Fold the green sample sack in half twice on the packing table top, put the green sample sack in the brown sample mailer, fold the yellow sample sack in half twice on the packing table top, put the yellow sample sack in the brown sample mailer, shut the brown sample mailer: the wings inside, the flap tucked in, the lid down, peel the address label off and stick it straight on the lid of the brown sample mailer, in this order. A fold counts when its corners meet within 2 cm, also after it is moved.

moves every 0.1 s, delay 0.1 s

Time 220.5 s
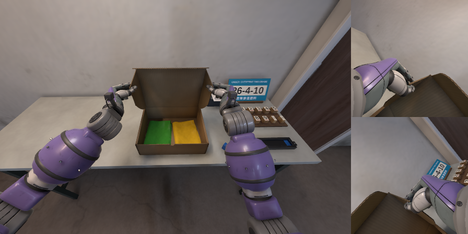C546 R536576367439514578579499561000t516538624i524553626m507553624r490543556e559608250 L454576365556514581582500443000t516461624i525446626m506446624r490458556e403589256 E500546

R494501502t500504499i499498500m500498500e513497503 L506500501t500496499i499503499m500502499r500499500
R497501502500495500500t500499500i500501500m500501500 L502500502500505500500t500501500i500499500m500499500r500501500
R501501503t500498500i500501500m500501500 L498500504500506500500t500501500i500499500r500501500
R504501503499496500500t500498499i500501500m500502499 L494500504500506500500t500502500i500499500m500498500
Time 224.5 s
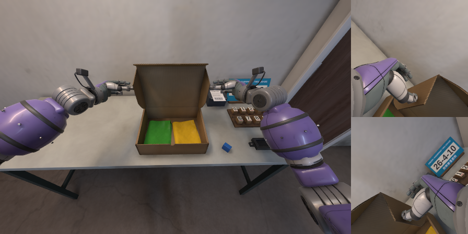C546 R541578372415529543550526582045t514517625i523577626m506576626r490540566e589590264 L449579370584530546553474420044t515483625i524424625m506423625r490460566e388566261 E500546

R493498508493483503500 L505498508492516498500
R492497508493484503500 L507498508492517497500
R491499507492484503500t502498500 L509499508492517497500t501503500
R491499506491484502500 L511499506492517497500
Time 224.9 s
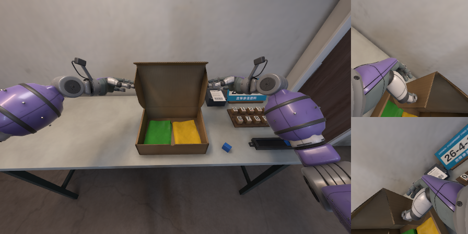C546 R538578374406529518529536589045t514516625i523577626m506576626r490540566e591582272 L451578373593530522533463413044t514483625i524424625m506423625r490460566e389558268 E500546

R491501505491485502500 L511500505492515498500t502502499
R492501504493489501500 L509501503493512498500t503502500
R494501502495493500500t502499500 L506501502495508499500t503501500
R497500500497496500500
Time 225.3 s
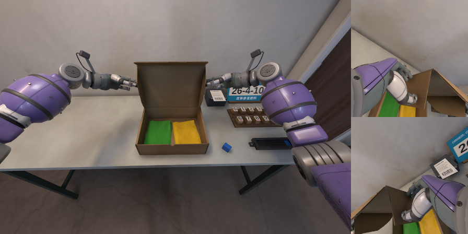C546 R535578375404528497511547588046t514516625i523577625m506576626r490540566e586575282 L455578374596528500514453413046t514484624i524424625m506423625r490460566e397559277 E500546

R496501499t502500500 Lt501497500i500501500m500501500
Rt502501500i501499500 Lt501491499i500503500m500504499r500500498
Lt501486498i500506500m500506499r500500497
R496502499501500500500 L504501499500501500500
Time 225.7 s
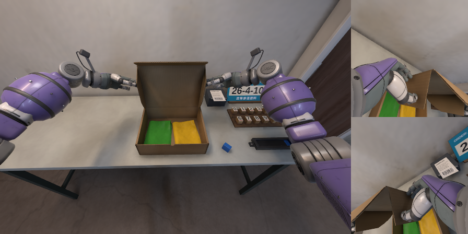C546 R535578376404528494509548587046t515516625i524577625m506576626r490540566e585574284 L454578374596528499513452413041t515480624i523424625m506426625r490460565e398559279 E500546

R496503495503500500500 L505502495503501500500t500495500i500504500m500502500r500500497
R496504489507500500500t501502499i500498500 L505504489507501500500t500502501i500501500m500499501r500500497
R496507481512499500500 L505507481512501500500t500505501m500497501
R496510475516499500500t501502499 L506510475516501500500t500506501i500499501r500499498e482512471
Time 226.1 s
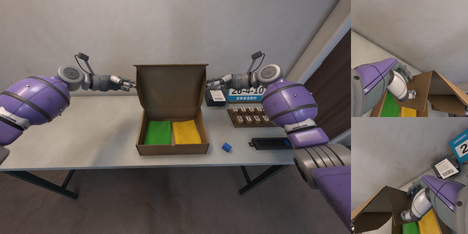C546 R535579373404528497509542590045t516516624i524576625m506576626r490540566e587576281 L454579372596528500513458410030t515473623i523427625m506428625r490460561e396560276 E500546

R496513472518499501500t500502500e512526463 L506513471519501500500t500506501i501498501m500497500
R496515472519499501500e508525462 L506515471519501500500t500505501i501497501r500499501
R496517473519499500500 L506517473519501500500t500504500r500500502
R496519475519499500500 L506519474519501500500t500504500i500497500r500500503
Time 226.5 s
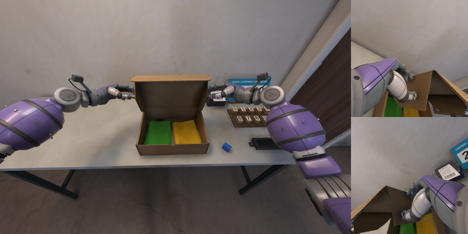C546 R536584363404528504509516598044t516518624i524577625m506576626r490540566e592586267 L455584361596527508513484402036t515477624i523427625m506425625r490459560e390566264 E500546

R496521476518499501500 L506521475519502501500
R496523476519499501500t499500501 L506523476519502501500r500500502
R496524479519499500500 L506524479518501500500m500499500r500501502
R496526480519499500500 L505526480519501500500t500502501
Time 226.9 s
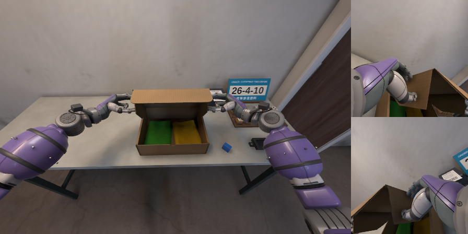C546 R536592353404525512510489599043t516519624i524576625m506576626r490540566e589596253 L455592352596525515513511401040t515480624i523425625m506425625r490459563e392579251 E500546

R495526482519499500500t499499500 L505527482519501501500
R495528483519499499500i500499501 L504529483519501501500r500500501
R496528486518498499500t499499500 L504528486518501501500
R496528488517498499500 L504528488518501501500
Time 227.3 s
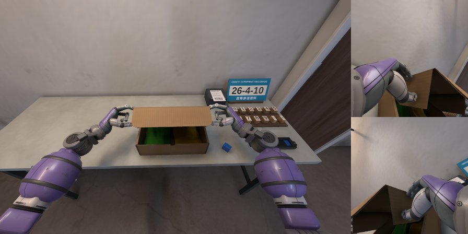C546 R536602347404520519510462592043t515518625i524576626m506576626r490540566e577605243 L455602345595520522513538408042t515481624i523424625m506424625r490460565e406597241 E500546

R495523491514499500500 L505523491514501501500
R495517494510499499500t500499500 L505517494510501501500
R495509497505499499500 L505510497
L505505498501501501500
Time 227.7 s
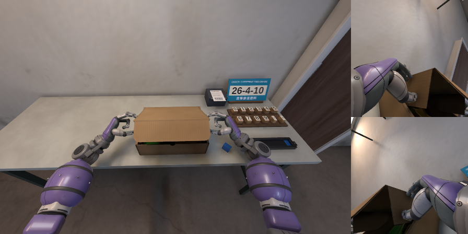C546 R536609344404516522510446583044t514518625i523576626m506576626r490540566e567608243 L455609342595516526513555417042t515481625i523424625m506424625r490460565e419604239 E500546

Rt501499500i501500500
hold
R496502499t501497500i501502500m500502500 L503502500
R501502499t501491500i501508500m500507500 L498502500
R508501499500499498500t501490500i501509500 L492502499
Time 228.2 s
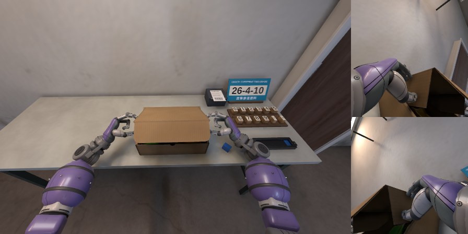C546 R536609344404515522510445583044t515517624i524576626m506577626r490540566e566609243 L455610342595516525513555418042t515481625i523423625m506424625r490460565e420605240 E500546

R516497498500500497500t501491499i500507499 L485502500496500501500
R520492496500501496500t501494500i499501500 L483502501492499502500t500502500r500500501e482491498
R517487492501501495500t499500500i499499500 L486502503488498502500e477488495
R514482490502502493500t499503500 L490502505484497503500e475486495
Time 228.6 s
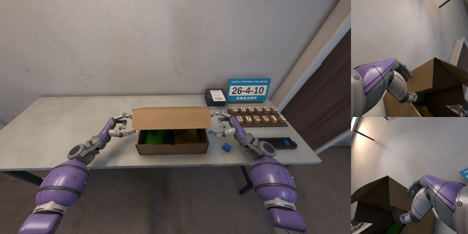C546 R541608343404519521508445583062t516507624i524585625m506583625r490540566e570608243 L450611342595518524512551415043t515482625i523424625m506424625r490460565e416603239 E500546

R510481489502502493500 L494503505482497503500e474484497
R509479488502502493500 L495502506481497503500e472480500
R509480488502502492500 L495503506481497503500e470477504
R508479489502502492500 L495503507482498503500
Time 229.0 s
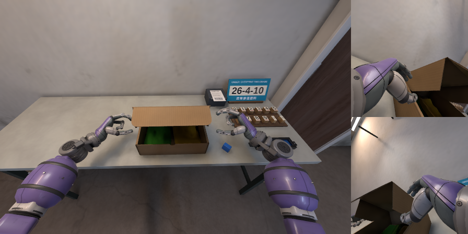C546 R546601338407528525504442581059t515510624i524584626m506583625r490540566e576606236 L447612344593528522514528405044t515483625i523424625m506424625r490460566e405596238 E500546

R507477491502502492500 L496504508483498503500
R505474494503503491500 L496506512485498502500
R501469500504504488500 L496511518490498501500
R495466505504504485500 L497515525495499501500
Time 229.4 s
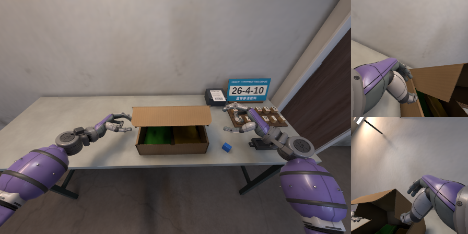C546 R549591335413539529499439579059t515510624i524584626m506583625r490540566e584604231 L445614348592536517517504401044t515483625i523424625m506424625r490460566e395586244 E500546

R488464510504504484500 L499517530
R480466511504504484500 L500517532
R467471512504504485500 L501517535
R456478511504504487500 L502515535
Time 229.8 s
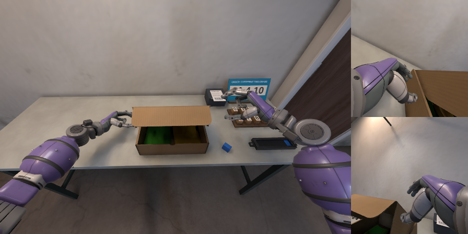C546 R545577338425556537489436576059t515510624i524584626m506583625r490540566e595596236 L444621359592537516517500401044t515483625i523424625m506424625r490460566e403588256 E500546

R449484509503503488500 L502513531
R448489506503503490500e466513533 L501510523
R446494502503503492500 L501506515
R445498498502503493500 L501503508
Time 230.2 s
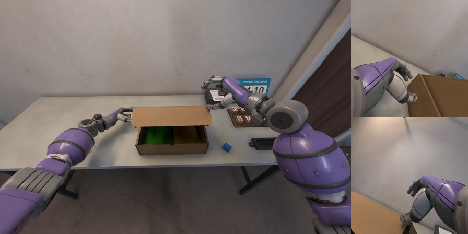C546 R525570342438566543481435573059t515510624i524584626m506583625r490540566e589597250 L445626372592537516517500401044t515483625i523424625m506424625r490460566e415587271 E500546

R443500496502502493500 L501503504
R444500496502502493500 L501502504
R446501493502502493500 L501502504
R447502489501502495500e466503512 L501501504
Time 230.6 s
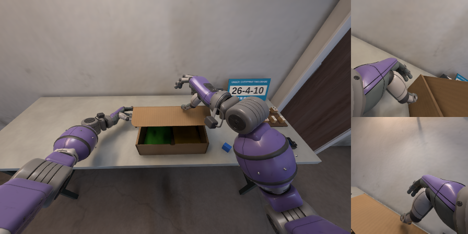C546 R502570341447570547477435572059t515510624i524584626m506583625r490540566e569603259 L446628375591537516517500401044t515483625i523424625m506424625r490460566e418586276 E500546

R450504483501501497500e482498512 L501501504
R456507480e491497510 L502501503
R466506482e494497508 L501501502
R476504487e496497507 L500500502
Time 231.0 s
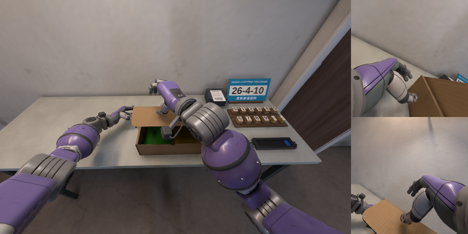C546 R481572334451572549475435572059t515510624i524584626m506583625r490540566e558603263 L446628376591537516517500402044t515483625i523424625m506424625r490460566e420585278 E500546

R487503493e498498504 L500500501
hold
R500500500
hold
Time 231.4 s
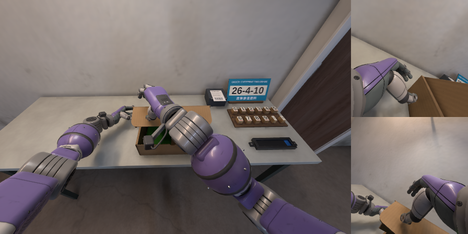C546 R474573331451572549475435572059t515510624i524584626m506583625r490540566e557602265 L446628377591537516517500402044t515483625i523424625m506424625r490460566e420584279 E500546

L500500500t501500500i500499500
Lt516494500i501488500m500495502r500500501
Lt542472493i502466496m500479503r500501516
Lt552451477i503446482m499455498r497475548
Lt536436461i502451476m498440484r494424547
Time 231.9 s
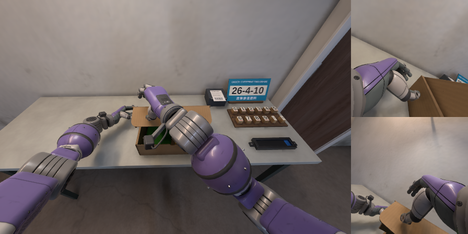C546 R474573331451572549475435572059t515510624i524584626m506583625r490540566e557602265 L446628377591537516517500402047t533476625i524410625m506417627r490461570e420584279 E500546

Lt504438455i501471481m498451480r493402518
Lt487458469i500489491r495419483
Lt490482487i500493493m500487489r499470485
Lt494495497i499504502m500497497r500493494
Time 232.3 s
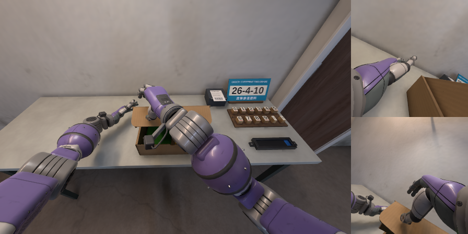C546 R474573331451572549475435572059t515510624i524584626m506583625r490540566e557602265 L446628377591537516517500402030t565403578i527362602m504354610r483367609e420584279 E500546

Lt500502502i498526512m500517509r501510507
Lt503504503i497549510m500545514r502531511
Lt504505504i498547501m500555504r503548506
Lt504504502i499532492m500543494r503547496
